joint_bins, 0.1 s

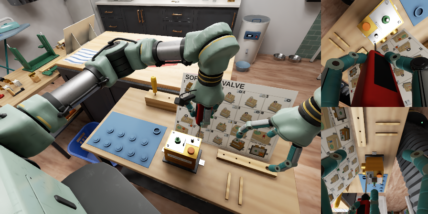R joints 99 41 -93 92 -101 100 32, 516 -176 238, -9 27 -96, -97 20 14, 109, tips 0 -63 147, 55 32 147, -54 31 146. L joints 92 12 -76 90 -137 132 128, 493 3 255, -1 1 -100, -13 99 1, 39, tips 0 29 146, 20 -12 146, -26 -15 146. Torso joints 448. Base. Camera 178 -125 651, 49 49 -72, 64 -76 -8

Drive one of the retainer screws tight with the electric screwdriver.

128 128 128 128 128 128 128 196 128 128 128 128 128 128 128 128 128 126 128 128 129 127 127 129 44 128 128 128 128 128 128 128 128 128 128 128 128 128
